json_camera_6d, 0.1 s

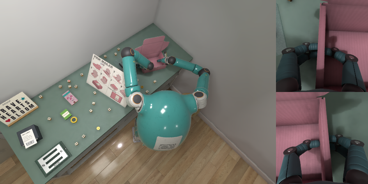R 236 -329 1628, -26 -22 94, 95 -24 20, 11, tips 0 -13 127, 12 16 130, -12 16 130. L 27 -268 1575, -31 -20 93, 93 -25 26, 4, tips 0 9 129, 12 -13 129, -12 -12 129. Base. Camera 2133, 12 -40 -91
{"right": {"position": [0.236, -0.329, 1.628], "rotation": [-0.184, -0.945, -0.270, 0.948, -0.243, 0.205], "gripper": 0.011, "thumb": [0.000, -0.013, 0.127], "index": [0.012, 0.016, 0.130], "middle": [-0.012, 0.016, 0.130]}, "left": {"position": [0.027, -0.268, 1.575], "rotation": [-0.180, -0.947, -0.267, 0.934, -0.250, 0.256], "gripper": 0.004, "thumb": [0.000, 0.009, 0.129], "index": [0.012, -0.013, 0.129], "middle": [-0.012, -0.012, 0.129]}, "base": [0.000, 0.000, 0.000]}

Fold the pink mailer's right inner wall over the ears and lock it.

{"right": {"position": [0.239, -0.328, 1.629], "rotation": [-0.186, -0.949, -0.255, 0.940, -0.248, 0.236], "gripper": 0.000, "thumb": [0.000, 0.001, 0.118], "index": [0.012, 0.003, 0.123], "middle": [-0.012, 0.003, 0.122]}, "left": {"position": [0.024, -0.267, 1.582], "rotation": [-0.172, -0.942, -0.288, 0.931, -0.251, 0.265], "gripper": 0.000, "thumb": [0.000, -0.007, 0.117], "index": [0.012, -0.001, 0.123], "middle": [-0.012, -0.001, 0.123]}, "base": [0.000, 0.000, 0.000]}
